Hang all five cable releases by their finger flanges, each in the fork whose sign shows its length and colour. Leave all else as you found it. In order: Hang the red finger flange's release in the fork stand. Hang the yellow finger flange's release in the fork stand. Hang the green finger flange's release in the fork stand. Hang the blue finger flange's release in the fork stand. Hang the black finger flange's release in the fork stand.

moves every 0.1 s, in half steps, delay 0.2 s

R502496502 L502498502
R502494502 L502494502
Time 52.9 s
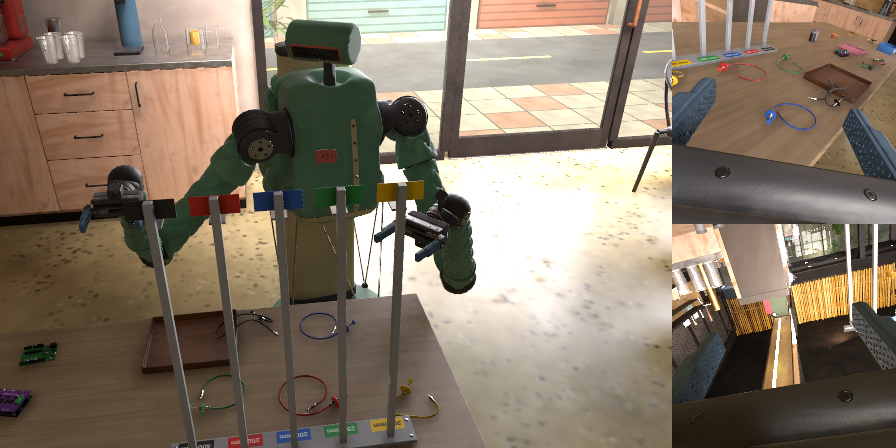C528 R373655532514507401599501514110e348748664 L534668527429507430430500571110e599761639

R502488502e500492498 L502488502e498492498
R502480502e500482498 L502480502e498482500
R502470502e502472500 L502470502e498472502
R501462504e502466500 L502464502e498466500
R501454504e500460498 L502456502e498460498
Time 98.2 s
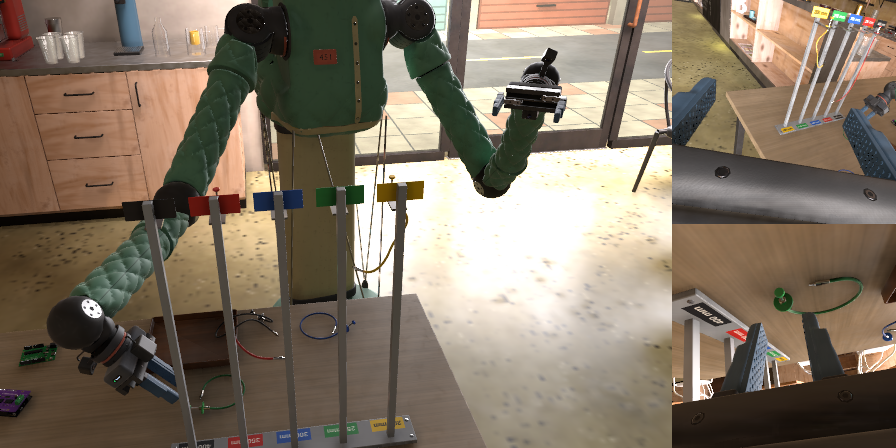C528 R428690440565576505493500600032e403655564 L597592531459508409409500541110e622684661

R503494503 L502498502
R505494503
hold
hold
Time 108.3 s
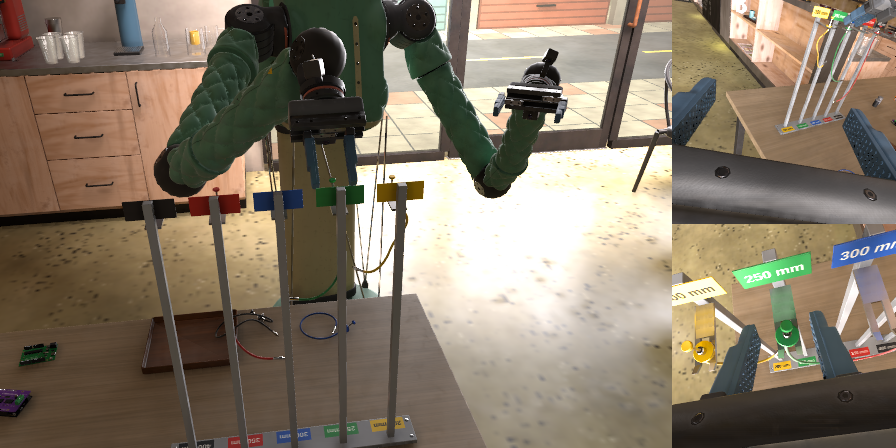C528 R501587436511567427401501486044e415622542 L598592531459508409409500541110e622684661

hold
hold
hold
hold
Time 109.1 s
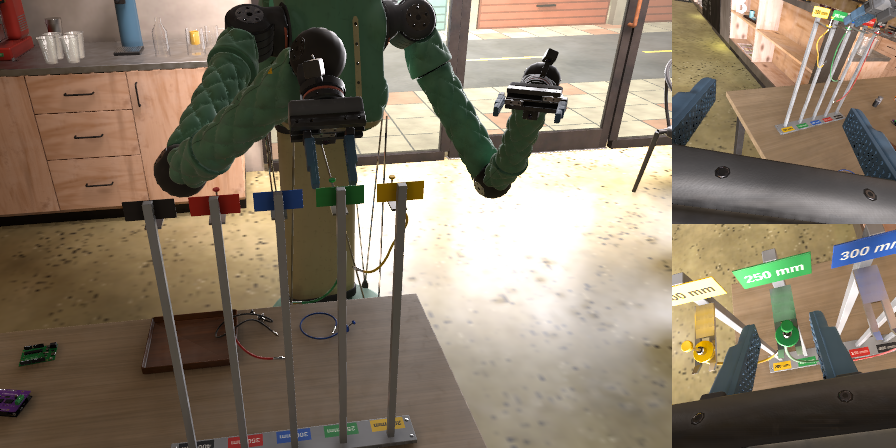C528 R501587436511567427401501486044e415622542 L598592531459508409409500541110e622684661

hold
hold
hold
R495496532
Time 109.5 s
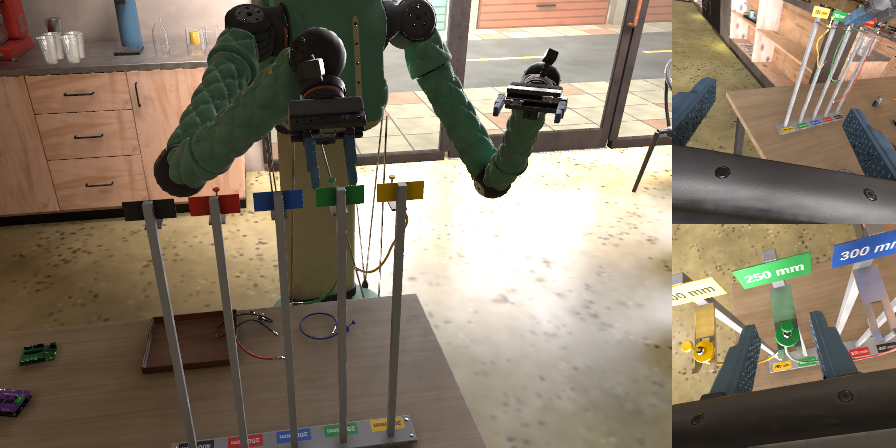C528 R501587436511567427401501486044e415622542 L598592531459508409409500541110e622684661

R491498564e477514511
R489504600499498504500
R489514619500496510500
R496532626499490524500
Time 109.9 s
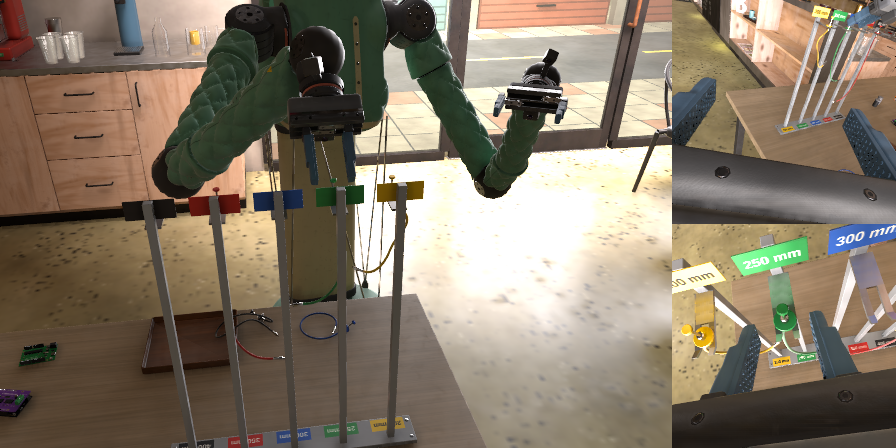C528 R500587442511567427401501486044e412624543 L598592530459508409409500541110e622684661

R502548617500482537488
R507558604503474550500
R508562590505472559500
R510564582508468563500
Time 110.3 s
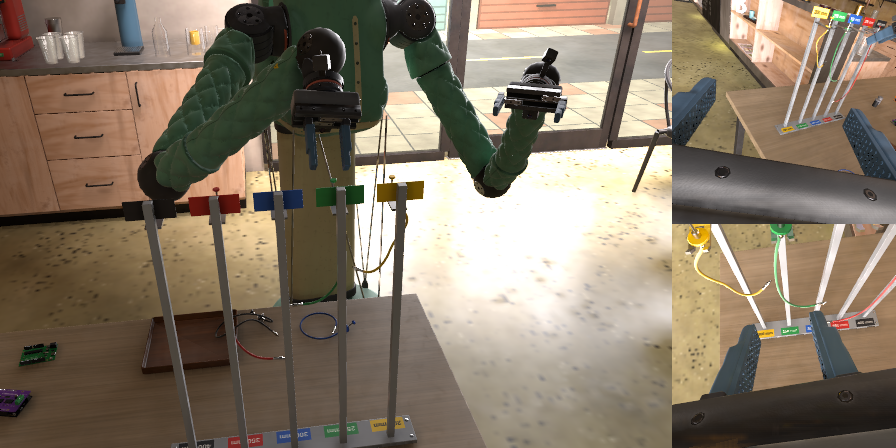C528 R499593466506567426403485479044e402629548 L598592531459507409409500541110e622684661

R513566577510468562500
R514572575513466560500e494478492
R514576571515466561500
R516576565518466557500
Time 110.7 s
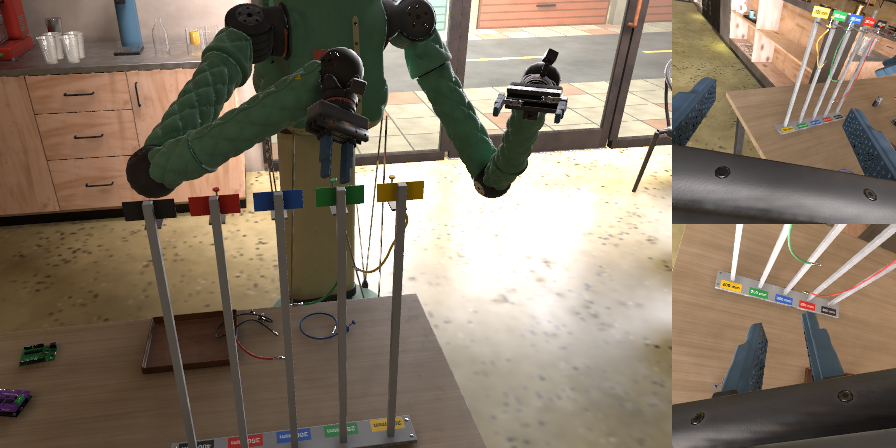C528 R501606483493570429424450459032e397626549 L598592530459508409409500541110e622684661

R519580562522466556500
R520584558524464555500e519466482
R520586554526464555500e515438473
R517584549529464552500e519432470
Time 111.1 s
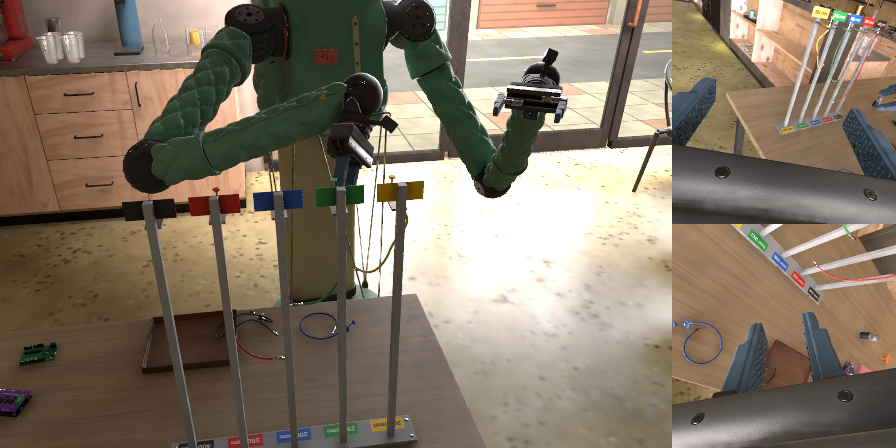C528 R504622496480572434462432438032e397623547 L598592531459508409409500541110e622684661

R518588547532464550500e531446472
R519592543534462547500e540440470
R519592535535464545500e549426466 L500496502
R518596531537462543500e557420466
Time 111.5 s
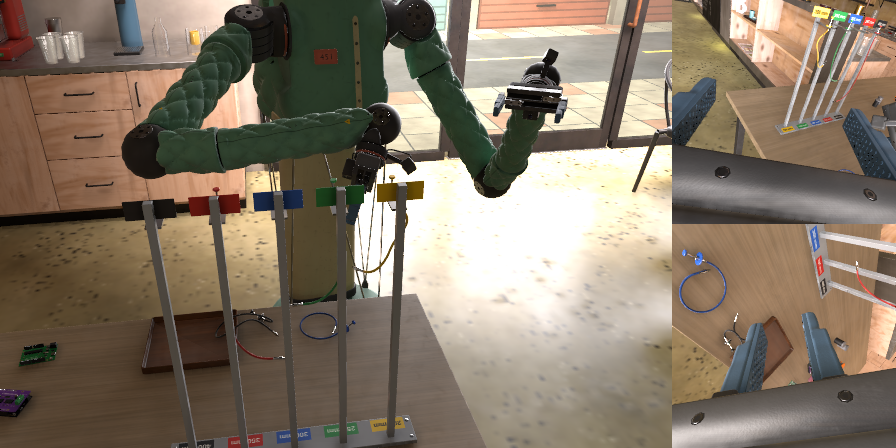C528 R508641506468574441507440421032e400610542 L598592531459508409409500541110e622684661

R517598524540462540500e569422469
R515602514541462538500e576430472
R512606501539464534500e572470482
R507602487531472524500e557514493
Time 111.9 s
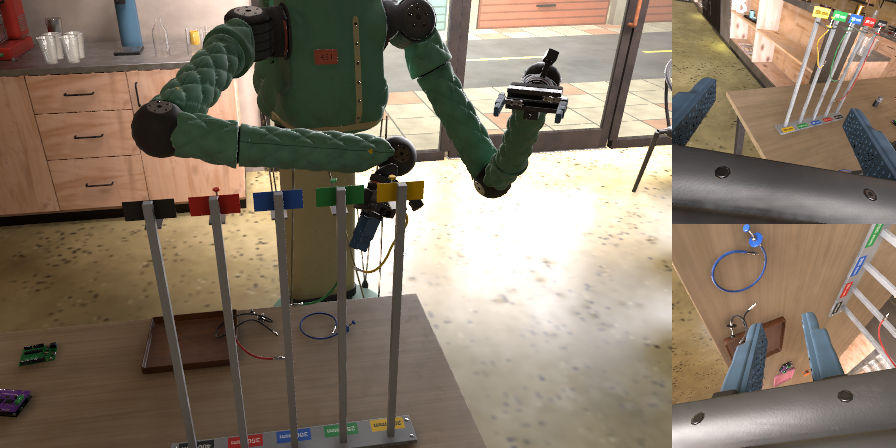C528 R512661512459576450544469416032e411594535 L598592530459508409409500541110e622684661

R503592476521482515500e539534499
R497568469511490507500
R496548472506494501500
R496522483
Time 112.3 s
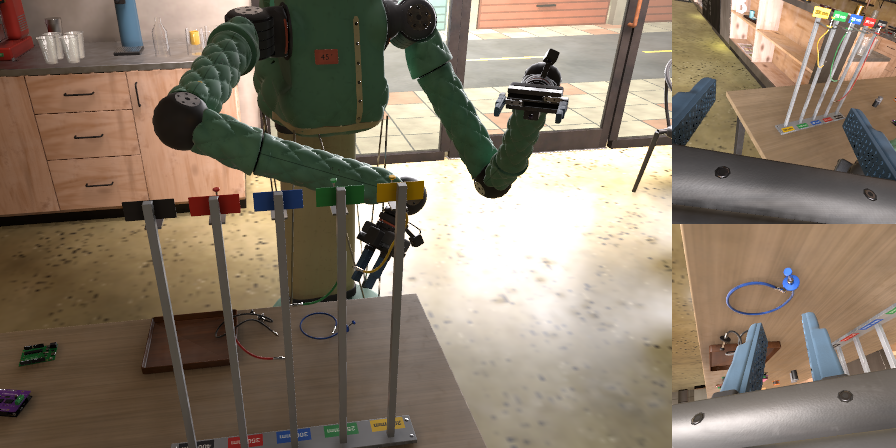C528 R514683509453578458564497423032e422592533 L598592530459507409409500541110e622684661

R497506495500500500500
hold
hold
hold
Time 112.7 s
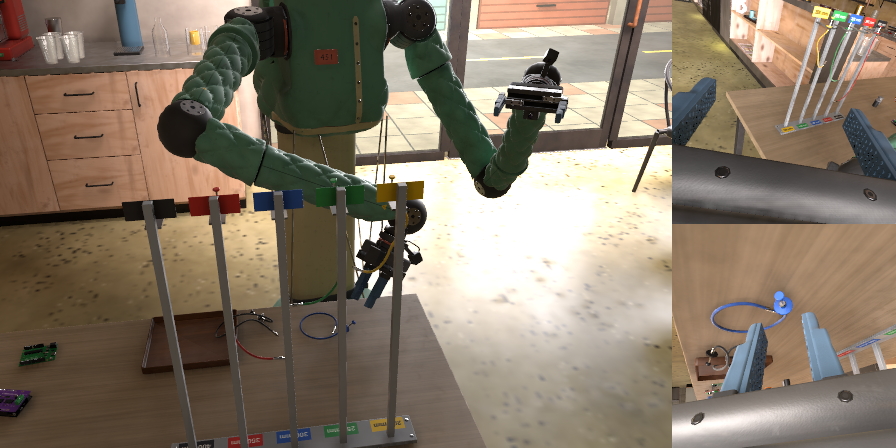C528 R514690505453578459565500424032e424595533 L598592531459507409409500541110e622684661

R498498502
hold
R496498501
hold
R498498502
hold
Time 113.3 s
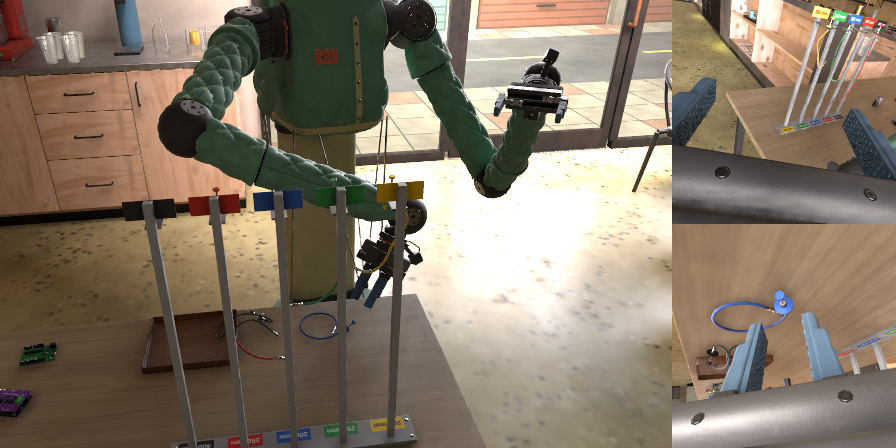C528 R513689505453578459565500424032e424595533 L598592531459507409409500541110e622684661

hold
R491510496
R484524490
R478536487
R481536485
R484532488
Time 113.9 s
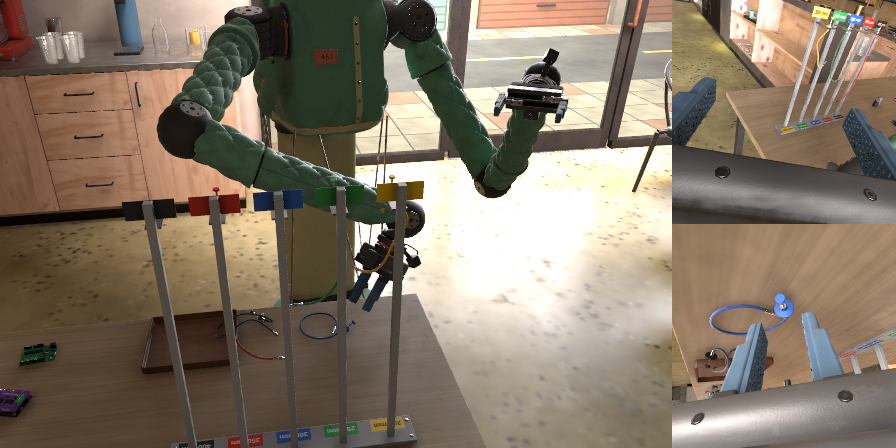C528 R512692504453578459565500424032e423597534 L598592531459507409409500541110e622684661

R489526493
R492518498
R494512499
R496504499
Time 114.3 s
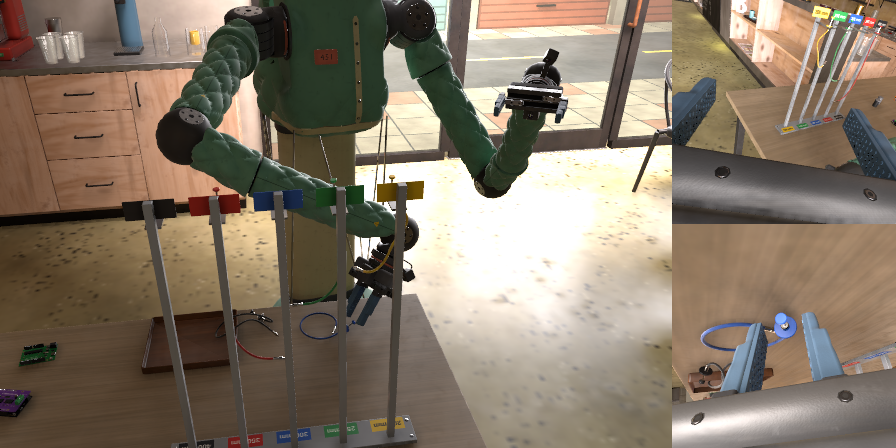C528 R509699502452578459565500424032e422600534 L598592530459508409409500541110e622684661

hold
hold
R500496502500500500468
hold
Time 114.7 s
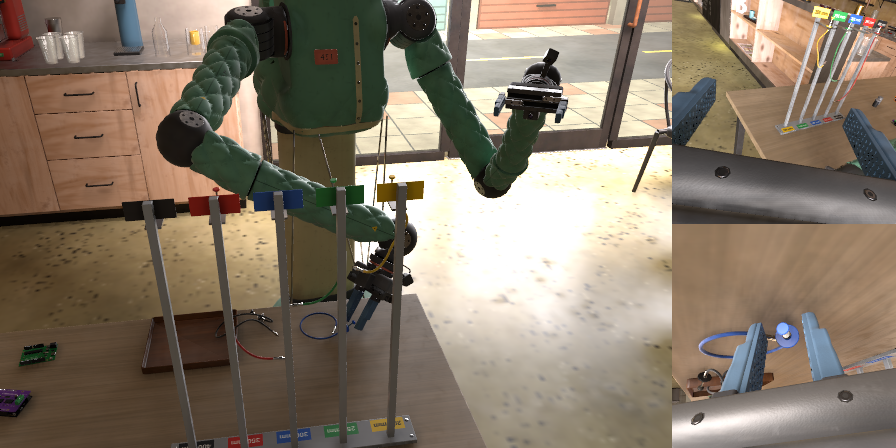C528 R508701501453578459565500424032e422601535 L598592531459507409409500541110e622684661

hold
hold
hold
hold
hold
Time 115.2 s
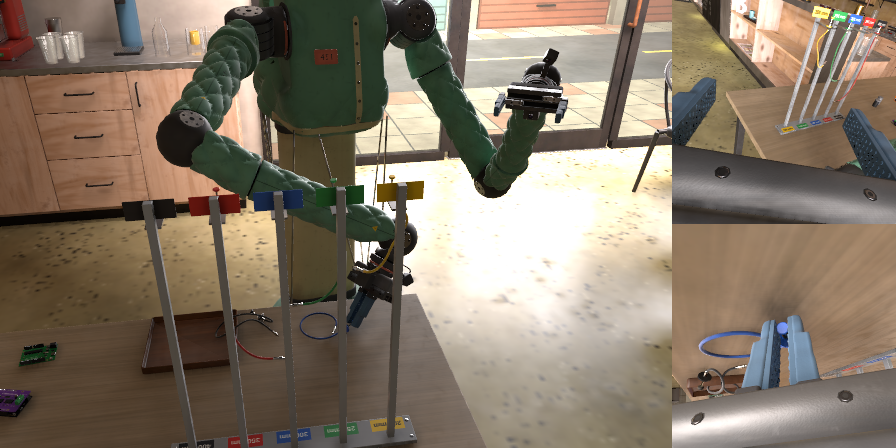C528 R508701501452578459565500424009e422601535 L598592531459507409409500541110e622684661

hold
R498470500e503484497
R498438500498502498500e495468495
R497400497495506495500e483452494
R492382498490510491500e474450496
R488372489477520484500e463452500
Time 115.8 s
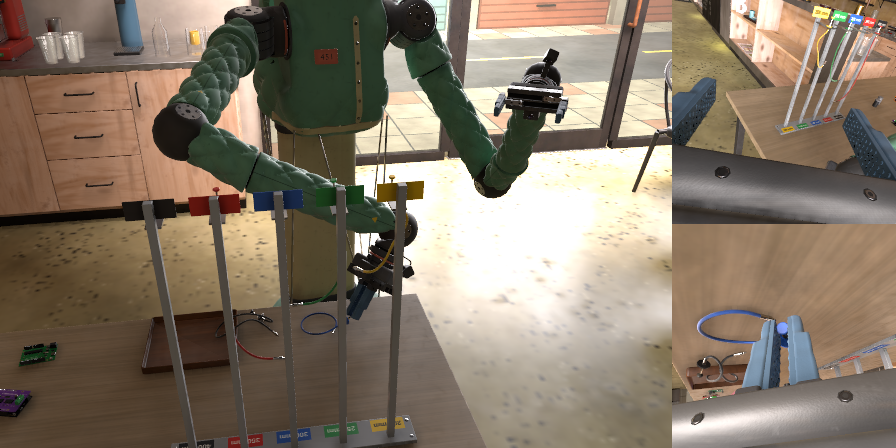C528 R508694501453578459565499424009e420597534 L598592530459507409409500541110e622684661

R487380487469530476500e460462503
R484390482464536469500
R482396479461538464500
R479400475462538460500
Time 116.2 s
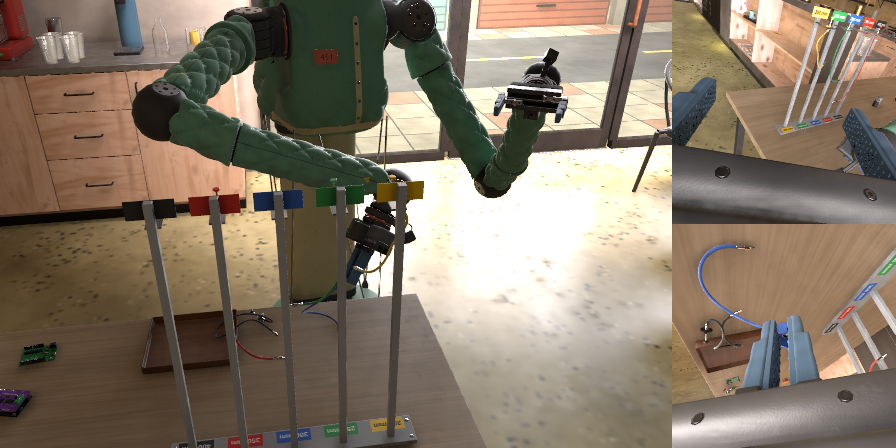C528 R506669499457577453550477417009e412587534 L598592531459507409409500541110e622684661

R477404474464536459500
R474406471465536457500e449486515
R474408469465536455500e447486517
R473408467468534452500
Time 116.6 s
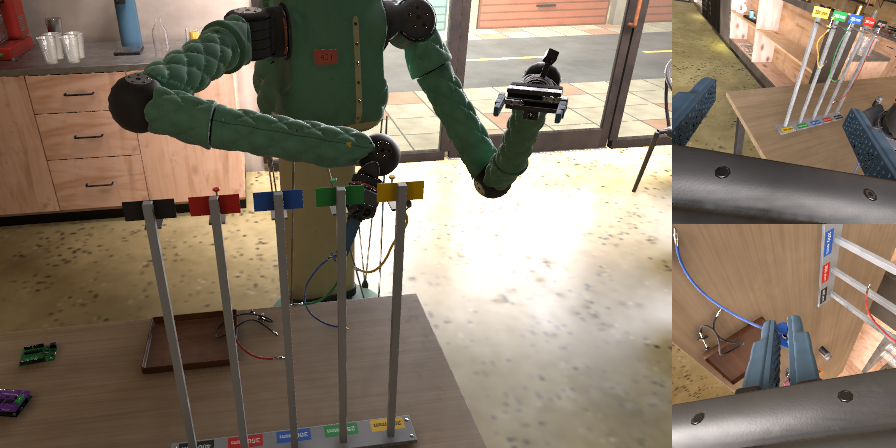C528 R502649493465575444517446418009e400583537 L598592531459507409409500541110e622684661

R471408467470534450500
R470410462473534449500
R470414462477532448500e452500522
R468416460478532446500e454500522
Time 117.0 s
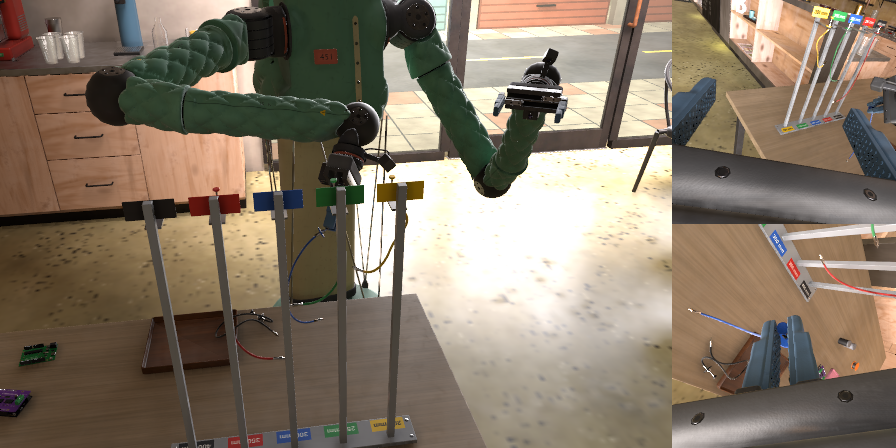C528 R497630486475572435475430433009e387581541 L598592531459508409409500541110e622684661

R469414458480532444500e456504523
R469420456482530443500e462510522
R468418454485530441500e462506522
R468422452487528442500
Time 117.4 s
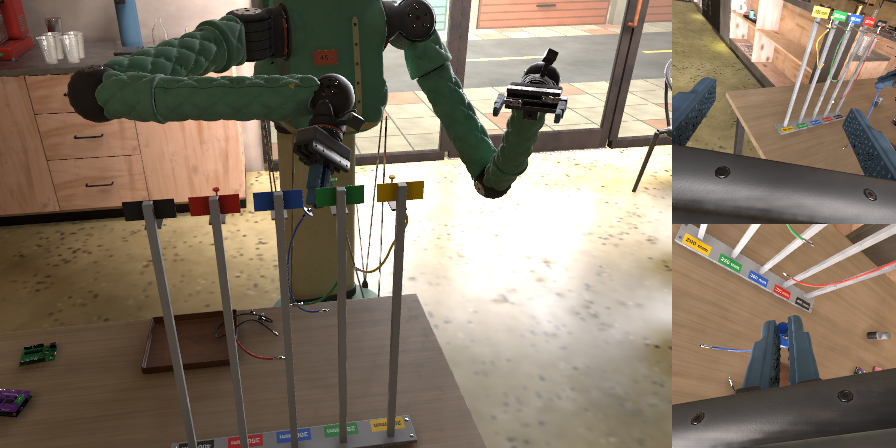C528 R490614477487570429436440453009e376580547 L598592530459508409409500541110e623685660

R468422450491528440500
R468422443495526443500
R467420437497526444500
R472424434498520456500
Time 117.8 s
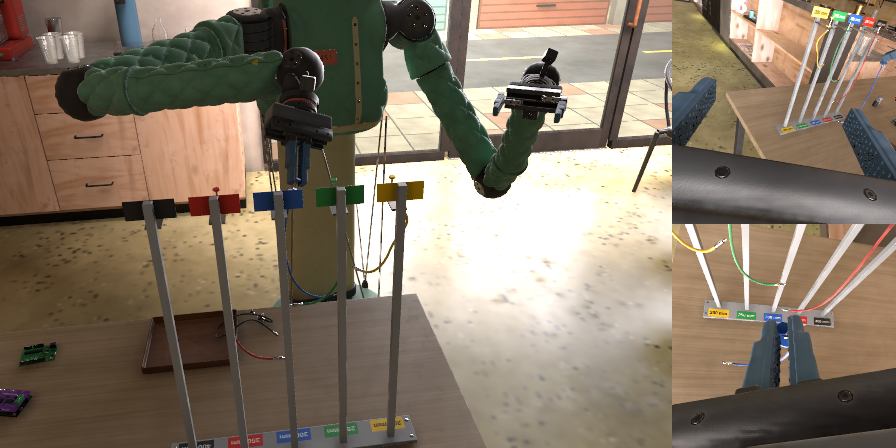C528 R484598466500567426408470473009e368581552 L598592530459508409409500541110e623684660

R478434435498512471500e512492492
R486446443498506483500 Le489500495
R495462458498504491500
R499482477
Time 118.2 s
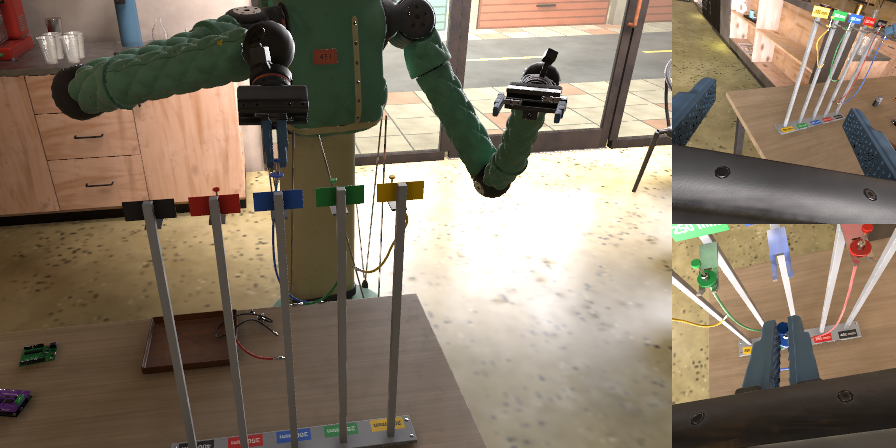C528 R478584452510565425401497485009e365581553 L598592530459508409409500541110e622684661

hold
R502496502
hold
hold
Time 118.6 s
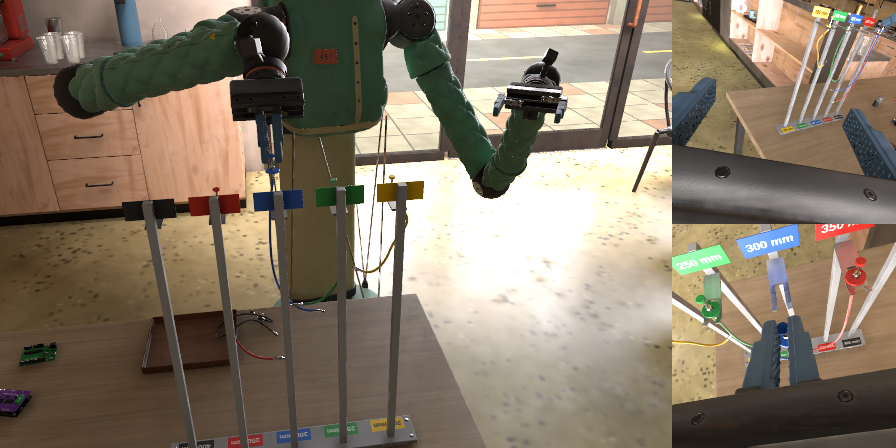C528 R477581448510564424401499486009e367580552 L598592530459508409409500541110e621684660

hold
R505496503
R507494506
hold
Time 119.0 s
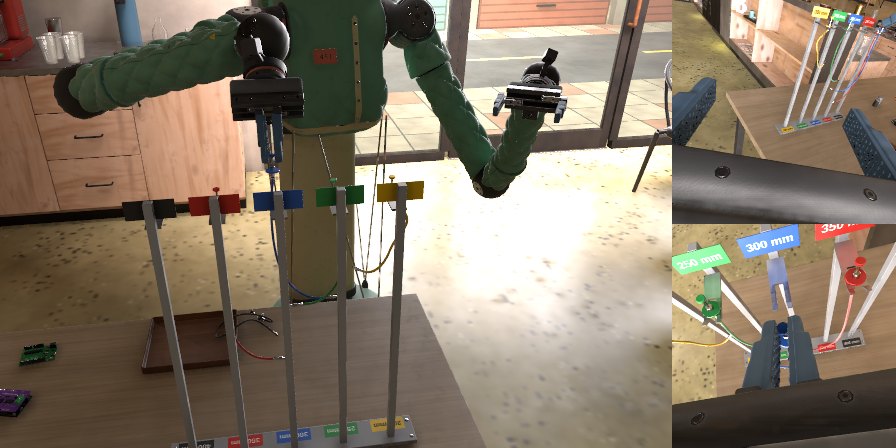C528 R477581448510564424401499486009e367580552 L598592530459508409409500541110e621684661

hold
R502496502
hold
hold
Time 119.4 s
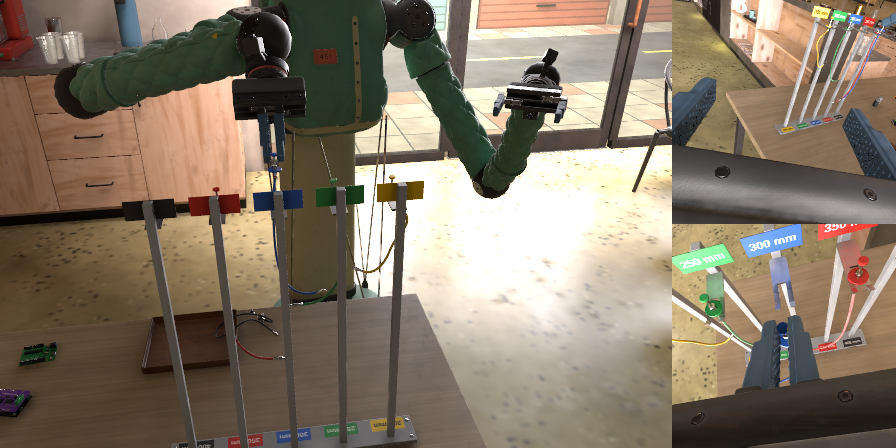C528 R478581448510564424401499486009e368580552 L598592530459508409409500541110e621684661

hold
hold
hold
hold
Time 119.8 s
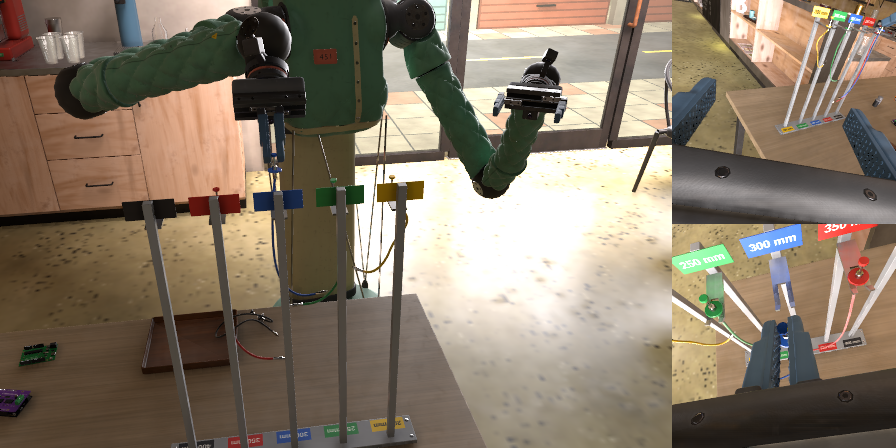C528 R478581448510564424401499486009e368580552 L598592530459508409409500541110e621684661

hold
hold
hold
hold
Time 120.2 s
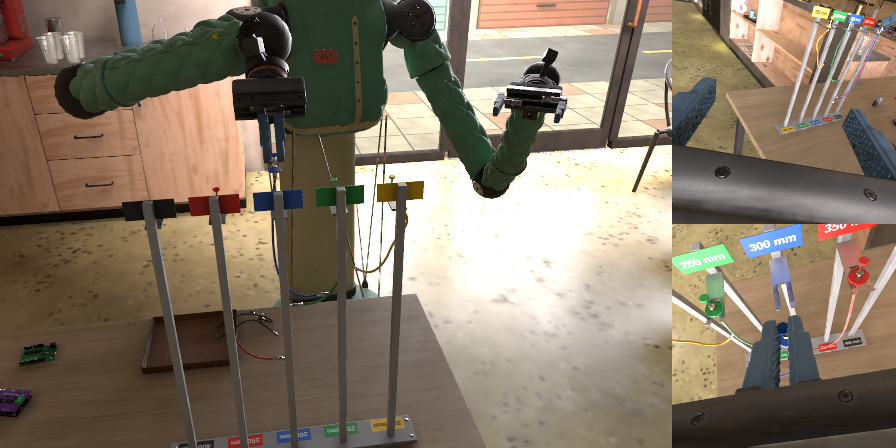C528 R478581448510564424401499486009e368580552 L598592530459508409409500541110e621684661

hold
hold
hold
hold
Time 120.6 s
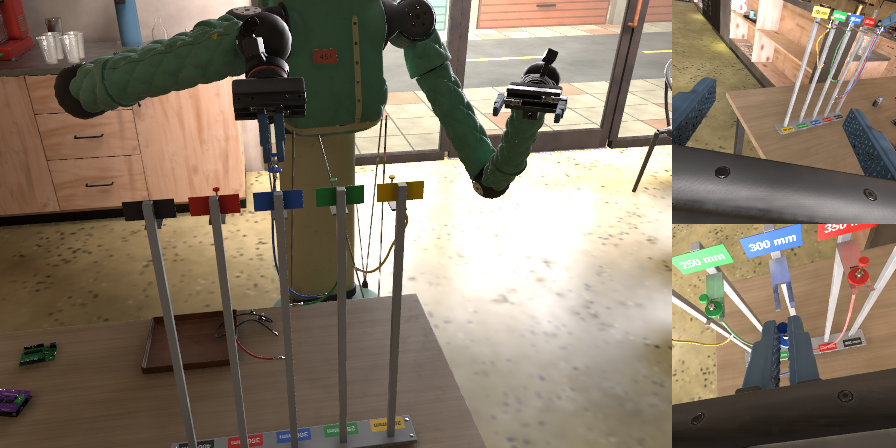C528 R478581448510564424401499486009e368580552 L598592530459508409409500541110e621684661

hold
R503502488502500500500
R504508472504500499500
R507508459504500499500e534500479
